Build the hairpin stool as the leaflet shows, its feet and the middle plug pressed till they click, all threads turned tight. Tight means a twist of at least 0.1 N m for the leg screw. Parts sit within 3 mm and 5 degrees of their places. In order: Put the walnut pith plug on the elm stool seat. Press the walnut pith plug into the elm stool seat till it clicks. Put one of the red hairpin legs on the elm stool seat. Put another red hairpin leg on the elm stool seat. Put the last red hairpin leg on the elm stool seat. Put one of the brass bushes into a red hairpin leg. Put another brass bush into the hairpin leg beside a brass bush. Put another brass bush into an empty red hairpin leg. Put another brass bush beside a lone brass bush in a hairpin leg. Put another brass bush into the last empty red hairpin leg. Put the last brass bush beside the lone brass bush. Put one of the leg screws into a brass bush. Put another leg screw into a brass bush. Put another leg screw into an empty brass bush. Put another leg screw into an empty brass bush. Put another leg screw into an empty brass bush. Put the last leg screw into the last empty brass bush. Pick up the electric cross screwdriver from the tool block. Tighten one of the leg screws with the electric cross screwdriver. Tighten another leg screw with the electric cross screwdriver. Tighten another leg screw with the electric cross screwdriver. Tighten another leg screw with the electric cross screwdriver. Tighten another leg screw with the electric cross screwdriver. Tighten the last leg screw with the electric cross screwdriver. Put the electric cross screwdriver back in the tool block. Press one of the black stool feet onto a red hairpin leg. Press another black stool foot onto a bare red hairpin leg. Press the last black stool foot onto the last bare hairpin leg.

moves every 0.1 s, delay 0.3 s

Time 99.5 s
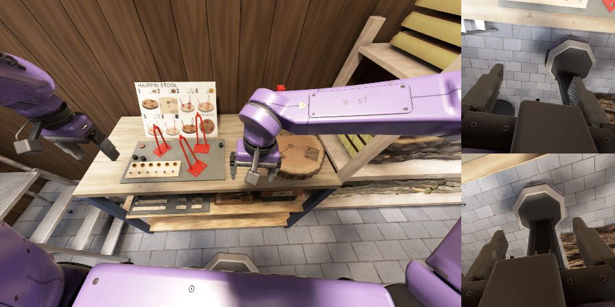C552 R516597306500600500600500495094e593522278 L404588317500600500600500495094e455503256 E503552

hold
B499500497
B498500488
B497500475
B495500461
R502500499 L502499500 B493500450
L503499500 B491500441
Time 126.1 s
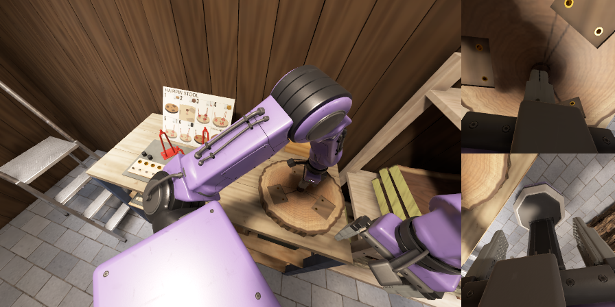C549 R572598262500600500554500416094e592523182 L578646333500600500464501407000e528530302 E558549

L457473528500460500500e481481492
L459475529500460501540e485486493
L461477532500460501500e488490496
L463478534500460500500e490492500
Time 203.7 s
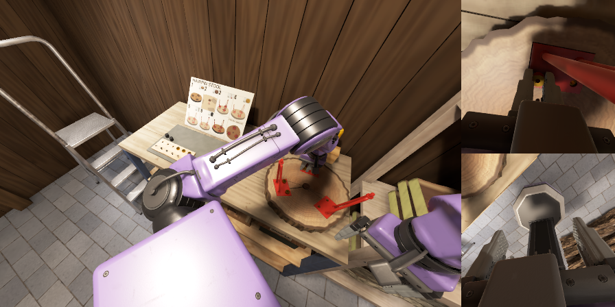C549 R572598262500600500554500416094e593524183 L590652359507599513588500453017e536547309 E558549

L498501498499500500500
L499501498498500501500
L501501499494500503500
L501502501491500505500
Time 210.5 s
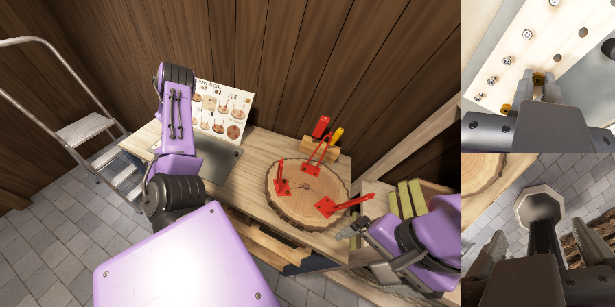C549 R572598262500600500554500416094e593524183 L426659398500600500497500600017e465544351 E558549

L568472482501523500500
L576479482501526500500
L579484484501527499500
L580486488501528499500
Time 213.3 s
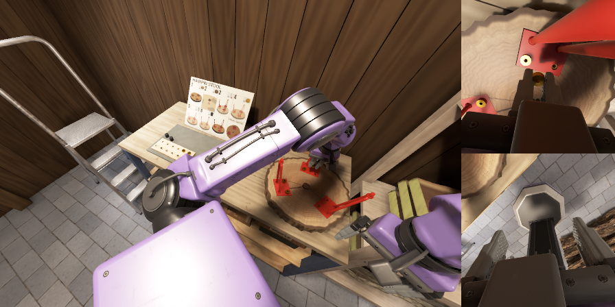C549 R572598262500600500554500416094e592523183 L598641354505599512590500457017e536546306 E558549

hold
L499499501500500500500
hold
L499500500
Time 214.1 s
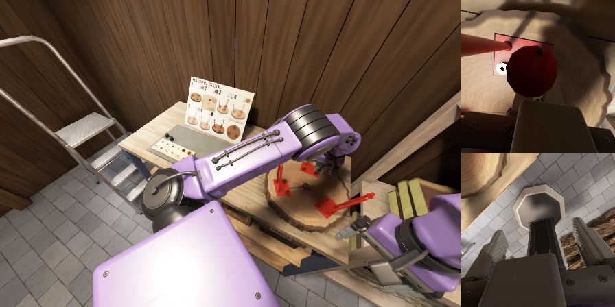C549 R572598262500600500554500416094e592523183 L602646353506599512589500454017e538550307 E558549

L499509501
L499506500
L501503499
L502502498
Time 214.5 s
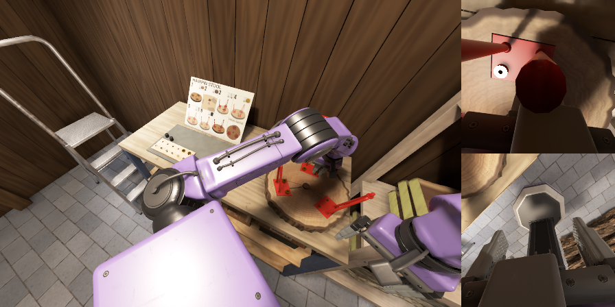C549 R572598262500600500554500416094e593523183 L602650353506599512589500454017e538552307 E558549

L500501498
L498501499
L498501498499500501500
L500501498498500502500
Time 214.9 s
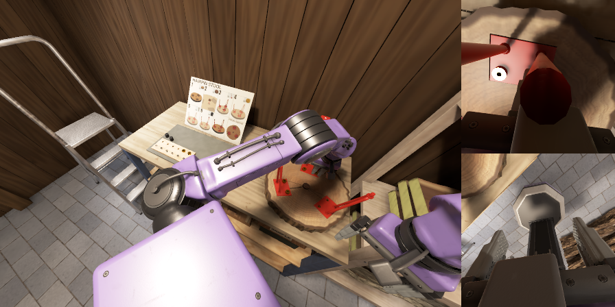C549 R572598262500600500554500416094e593523183 L602652353506599512589500454017e539553308 E558549

L500502499494500503500
L501502501491500504500
L500501502493500504500
L500501502
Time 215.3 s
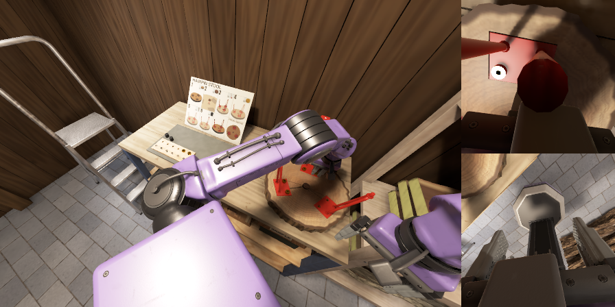C549 R572598262500600500554500416094e593523183 L602652352505599512589501454017e539553308 E558549

L500501501
L500501500500500500500
hold
L500501500500500500513
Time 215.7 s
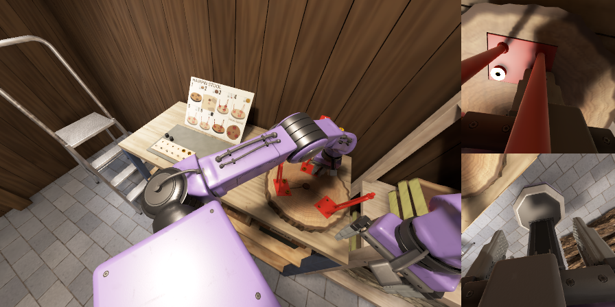C549 R572598262500600500554500416094e593523182 L602652352501600503588501453017e538557312 E558549

hold
hold
hold
L500497500
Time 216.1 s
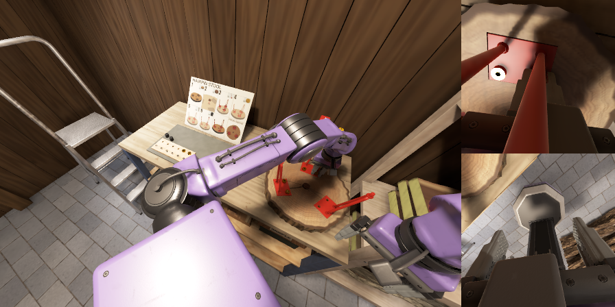C549 R572598262500600500554500416094e593523183 L602653353501600503588501453030e538558312 E558549

L497484501
L492469502500499500500
L476459506500495500500
L458458510499492500500
L442462515499489500500
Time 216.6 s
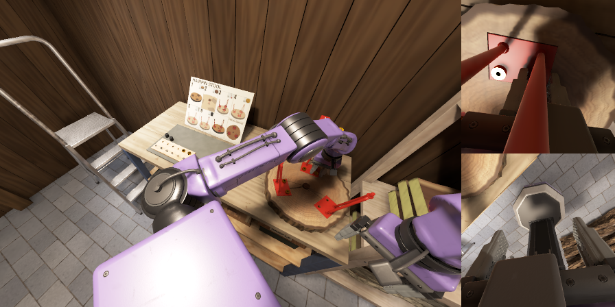C549 R572598262500600500554500416094e592523183 L602651353501600504588501453030e538556312 E558549

L432467517499487500500
L427473519499486500500
L425477519499486500500e466458498
L424482519499486501500
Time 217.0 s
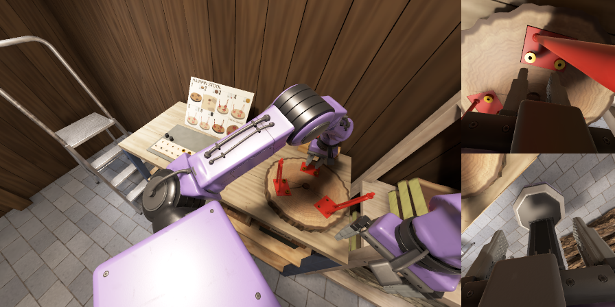C549 R572598262500600500554500416094e592523183 L587636357502600503593500462030e529534311 E558549

L423485520499486501500
L423491521499485501500
L423497523499485501500
L424504526499485501500
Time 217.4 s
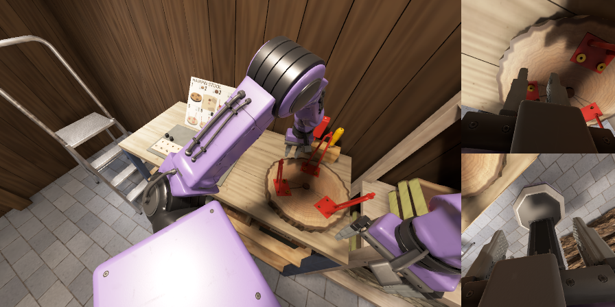C549 R572598262500600500554500416094e593523183 L561628363502600503598499479030e516520310 E558549

L425509528499485501500
L426512530500485501500
L426513530500485501500
L426513529500486501500
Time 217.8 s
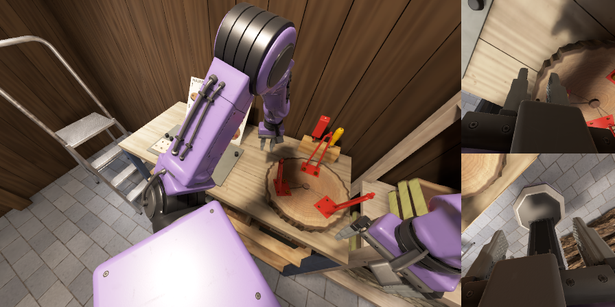C549 R572598262500600500554500416094e593524183 L538627370501600502600499494030e508516313 E558549

L425513526500486501500
L423513522500486501500
L422513518500486500500
L422513514500486500500
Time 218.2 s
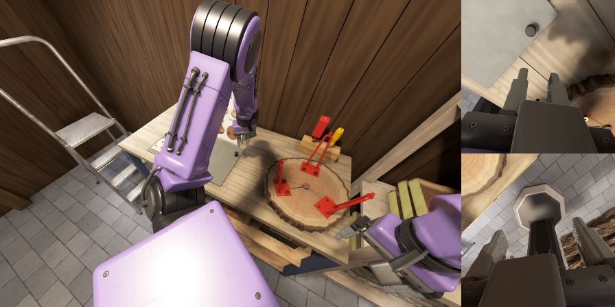C549 R572598262500600500554500416094e593523183 L511631380501600501599499512030e498516322 E558549

L422513511500486501500
L421513509500486501500
L421513508500486501500
L422514509500485501500
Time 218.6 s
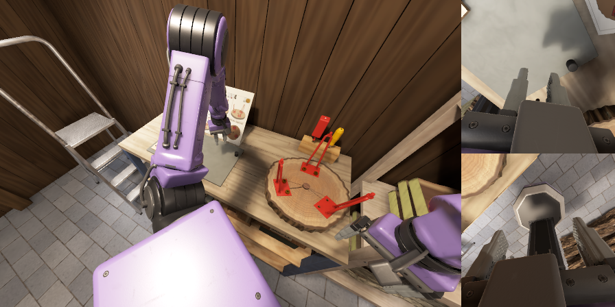C549 R572598262500600500554500416094e593523183 L485635386501600501596499529030e485518330 E558549

L425515512500486501500
L433516513500487501500
L444518513500490501500
L463521509500493501500
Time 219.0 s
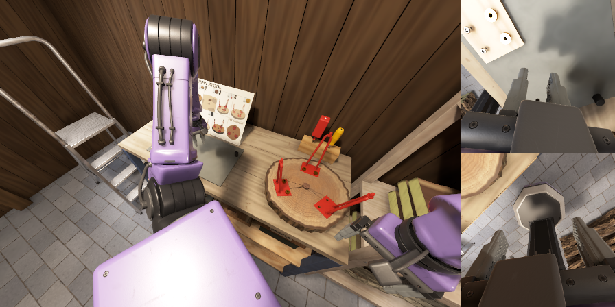C549 R572598262500600500554500416094e593524183 L457640389501600500589499545030e472522336 E558549

L480522506
L493516502
hold
L500502500
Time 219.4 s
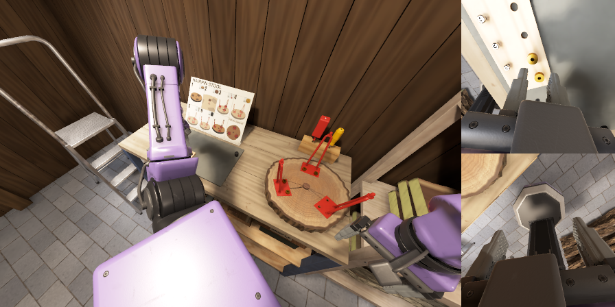C549 R572598262500600500554500416094e593523183 L437647393501600500582500557030e462530342 E558549

hold
L500500500
L500501500
L500509499500499500500
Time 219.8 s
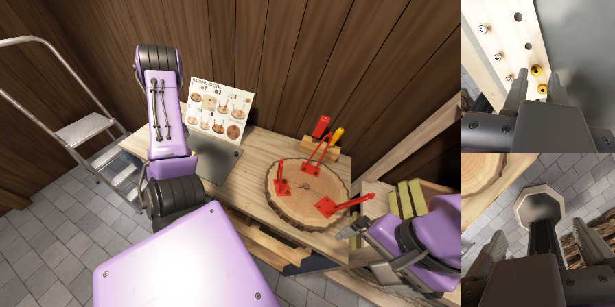C549 R572598262500600500554500416094e593523183 L435651394500600500582500558030e460533344 E558549

L500518497
L500521497
L500518499
L499511500
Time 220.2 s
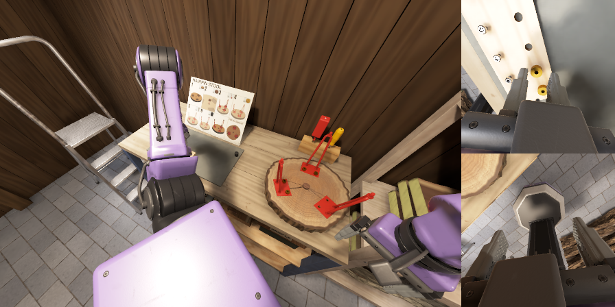C549 R572598262500600500554500416094e593523183 L434654393500600500581500558030e460535345 E558549

hold
hold
hold
L501499499500500500471
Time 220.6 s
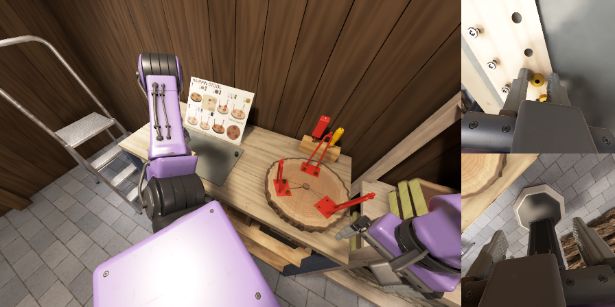C549 R572598262500600500554500416094e593523183 L434659393500600500581500558030e459538347 E558549

hold
L500500500
hold
hold
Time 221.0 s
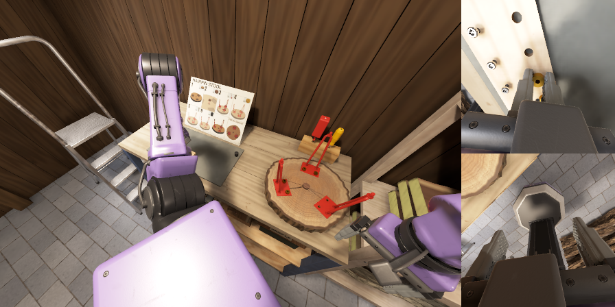C549 R572598262500600500554500416094e593523183 L435659393500600500581500558017e459538347 E558549

hold
L506484498500503500500
L514470496500507500500
L534461493500518499500
L552465490499528499500
L567473494498536499500
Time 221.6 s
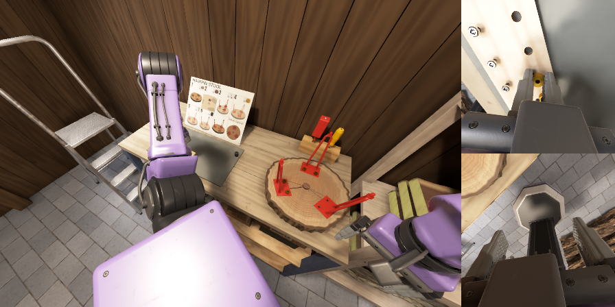C549 R572598262500600500554500416094e593523182 L436656393500600500582500557017e459537346 E558549

L574480500498540499500
L577485505498541499500
L578487508499541498500
L579488505499539498500
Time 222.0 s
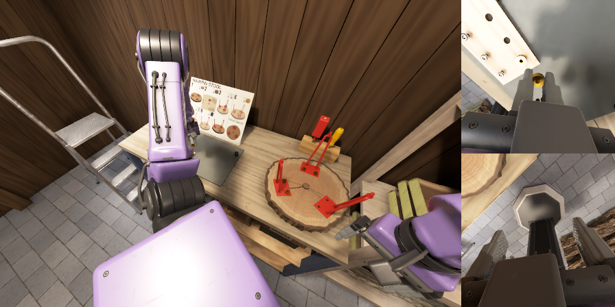C549 R572598262500600500554500416094e593523183 L454644391500600499597500526017e466526340 E558549

L580487502499538497500
L580487495499537497500
L580487490499536497500
L578488484499535497500
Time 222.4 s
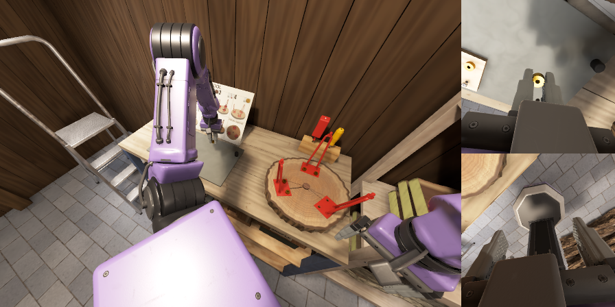C549 R572598262500600500554500416094e593523183 L485639393501600497596498471017e477523337 E558549

L577488478500534497500
L575487472500533497500
L572487466500533497500
L569487460499533497500
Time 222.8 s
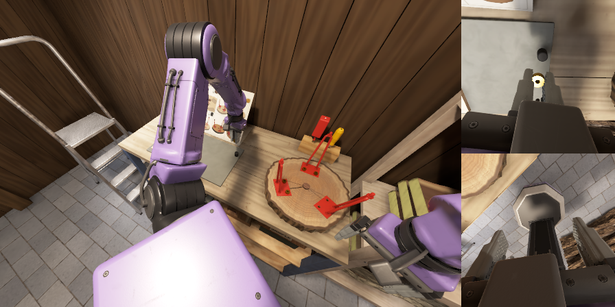C549 R572598262500600500554500416094e593523183 L513635388502600495574495433017e485522336 E558549

L566487455499534497500
L562487449499534496500
L558488445500535496500
L553488440500536496500
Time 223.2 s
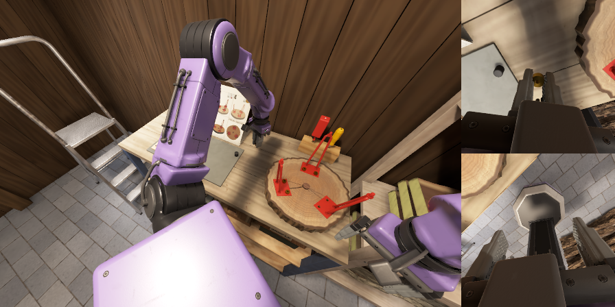C549 R572598262500600500554500416094e592523183 L535631378503600494546493411017e491521333 E558549

L549487437500537496500
L544488433500538496500
L542490432500539495500
L541497433500540495500
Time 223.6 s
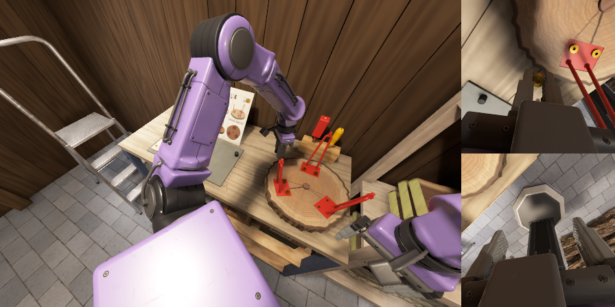C549 R572598262500600500554500416094e593523183 L556627358504600493503493400017e497520328 E558549

L542507436500540495500
L544522442500539495500
L546535449500536495500
L544543459500531495500
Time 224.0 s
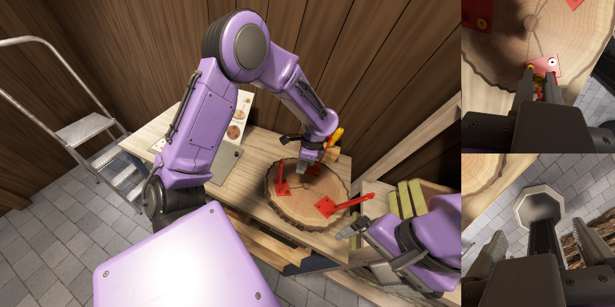C549 R572598262500600500554500416094e593523183 L571624335505599491456494410017e503518323 E558549

L538545467500525495500
L526540478500517496500
L514533488500510498500
L505521497
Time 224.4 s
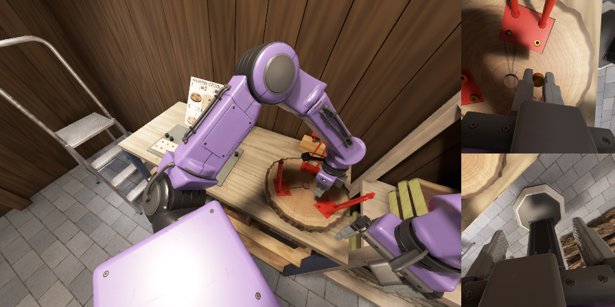C549 R572598262500600500554500416094e592523183 L587636317506599489422498437017e516527321 E558549

L501510500
hold
hold
hold
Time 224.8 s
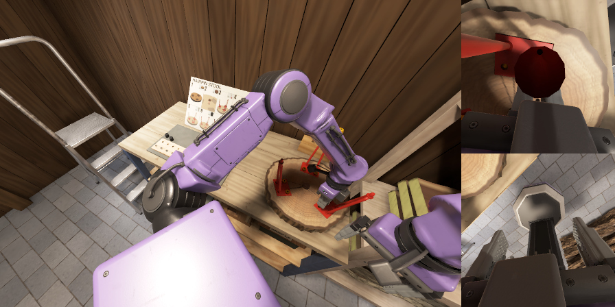C549 R572598262500600500554500416094e593523183 L592647313507599488415499447017e525537321 E558549

L500506500
L500511500500500499500
L500513500
L501511501
L501508501
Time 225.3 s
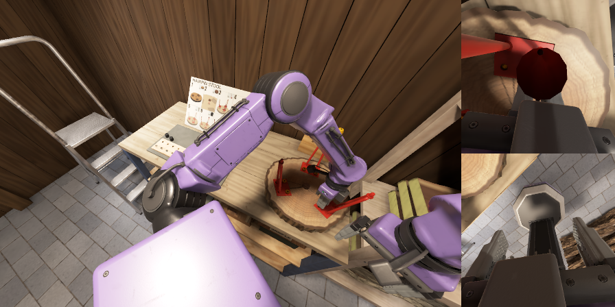C549 R572598262500600500554500416094e593523183 L592648313507599488415499447017e525537321 E558549

L500506500
L499503500
L497502499
L498502501
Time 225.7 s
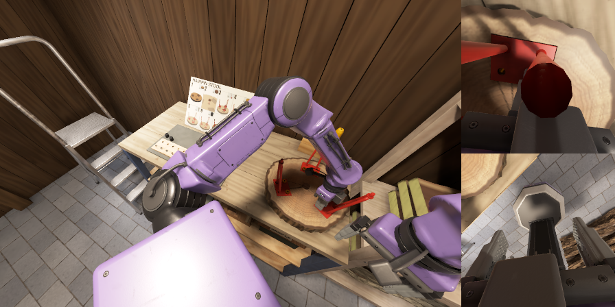C549 R572598262500600500554500416094e593523183 L592652313508599488415500447017e527540321 E558549

L499502502
L500501503501500501500
L498500501503500501500
L499501500506499503500
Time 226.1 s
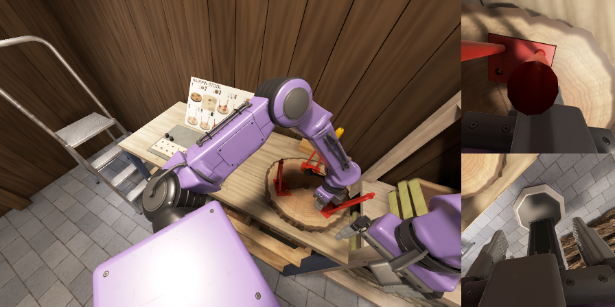C549 R572598262500600500554500416094e593523183 L592652313508599488415500447017e527540321 E558549

L500502499509500505500
L500502499507500505500
L501501500504500502500
L500501500
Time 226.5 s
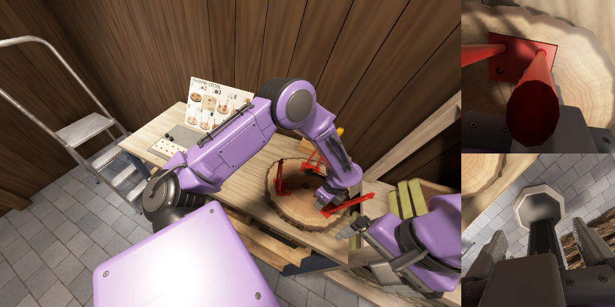C549 R572598262500600500554500416094e593523183 L592652313504600494415501447017e529540317 E558549

hold
hold
L500501500500500500513
hold
hold
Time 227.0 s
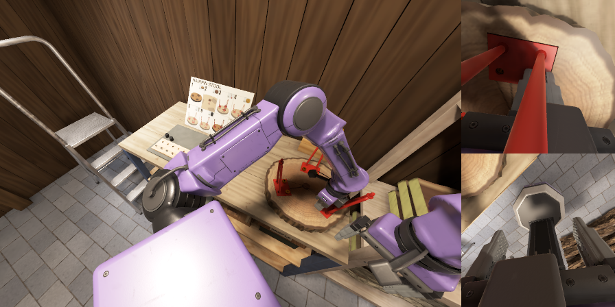C549 R572598262500600500554500416094e593523183 L592653313503600498415501447017e530539314 E558549

hold
L500497500
L498484502500499500500
L494468505500497500500
L482455515500491501500
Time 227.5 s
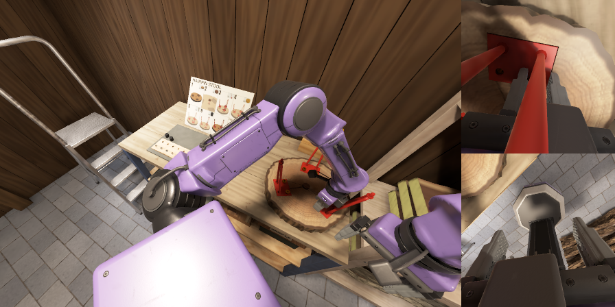C549 R572598262500600500554500416094e593523183 L592653313502600498415501447030e530539314 E558549

L470450525500485501500
L460451536499478501500
L455455543499475501500
L454466552499471501500
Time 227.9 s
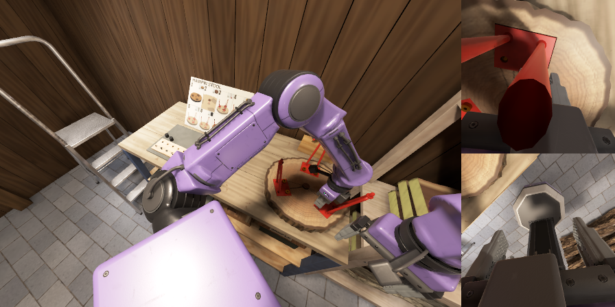C549 R572598262500600500554500416094e592523183 L589644315502600498417501444030e525533315 E558549

L456478559500469502500
L459492564500468502500
L461501568500468502500
L460507568500469501500
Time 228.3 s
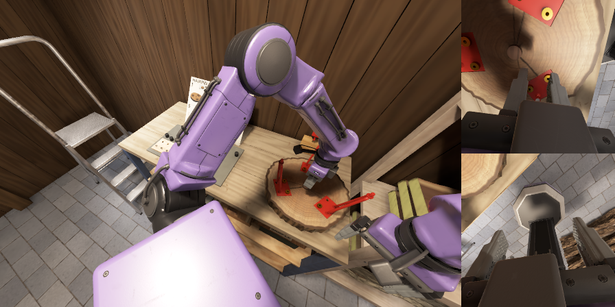C549 R572598262500600500554500416094e593524183 L575628329503600498437500422030e510520318 E558549

L457510567500470501500
L452511563500471501500
L447511559500472501500
L443510554501473501500
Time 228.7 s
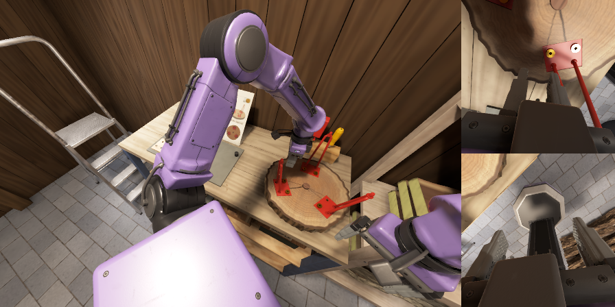C549 R572598262500600500554500416094e593524183 L561627352502600498471499404030e501519324 E558549

L439510549501474501500
L436510543501475501500
L433510539500475501500
L430510533500475501500
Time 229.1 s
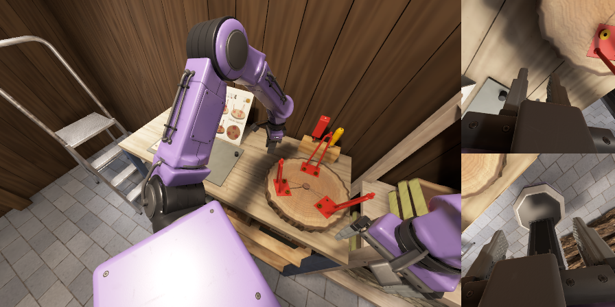C549 R572598262500600500554500416094e593523183 L543630373502600498505498400030e494521331 E558549

L427510528500475501500
L425510521501475501500
L423510514501474501500
L423510508501474501500
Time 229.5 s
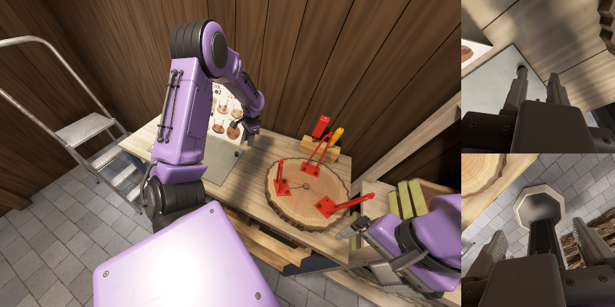C549 R572598262500600500554500416094e593523183 L519634387502600499536498407030e484522336 E558549

L422510503500473501500
L423511496500473501500e480499499
L423511491500472501500e488499498
L425512487500471501500e494500500
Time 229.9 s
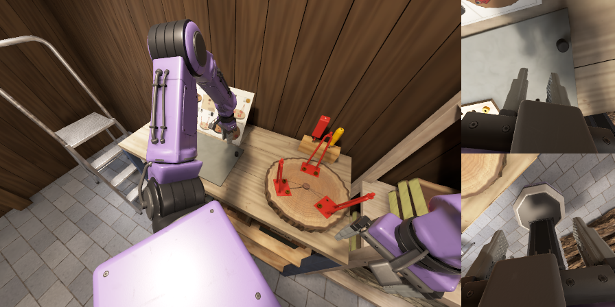C549 R572598262500600500554500416094e593524183 L489638393502600500566499425030e471523337 E558549

L427512486500470501500e495504503
L435514489500472501500e495509508
L445517495500477501500e493514511
L464521500501485501500
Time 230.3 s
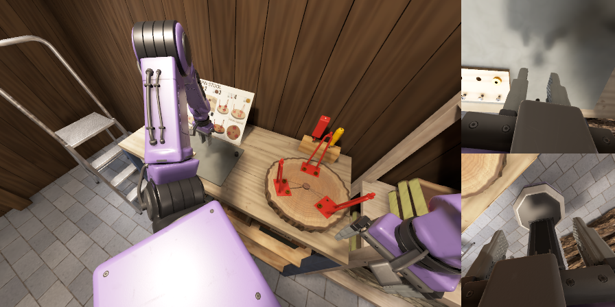C549 R572598262500600500554500416094e593523183 L465642390501600500586499448030e468522337 E558549

L481523501500492501500
L493517500
hold
hold
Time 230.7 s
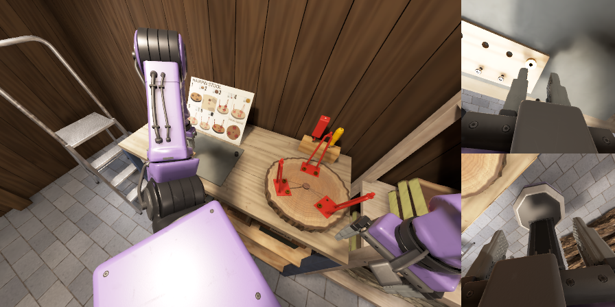C549 R572598262500600500554500416094e593523183 L444649388501600500597499477030e464528341 E558549

hold
hold
L501509501
L502517502
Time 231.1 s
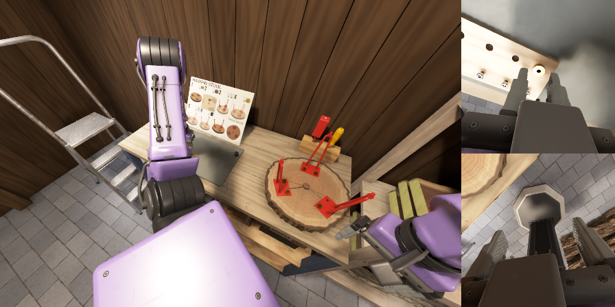C549 R572598262500600500554500416094e593523183 L443652388500600500598500478030e464529342 E558549

L502520501
L501516501501500500500
L500509500
hold
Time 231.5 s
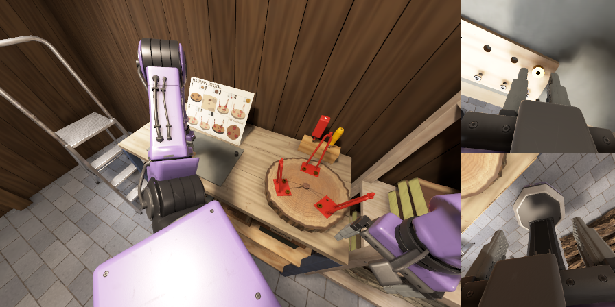C549 R572598262500600500554500416094e593523183 L443654388500600500598500478030e463531344 E558549

hold
hold
L500500500500500500470
hold
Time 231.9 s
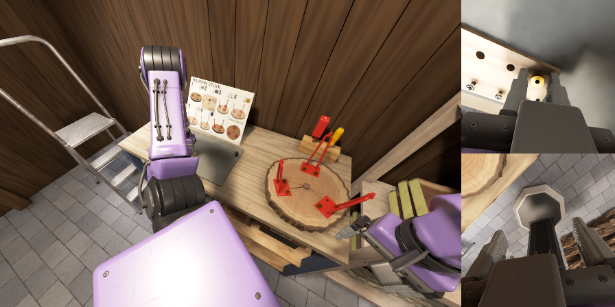C549 R572598262500600500554500416094e593523183 L444659388500600501598500478030e462534345 E558549

hold
hold
hold
hold
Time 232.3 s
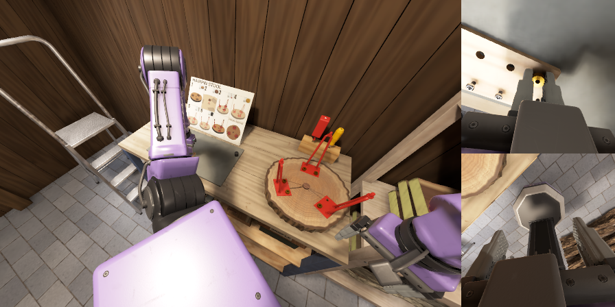C549 R572598262500600500554500416094e593523183 L444658388500600501598500478017e462534345 E558549

L506485499500502500500
L514470498500506500500
L535462500499514500500
L553466502499521500500
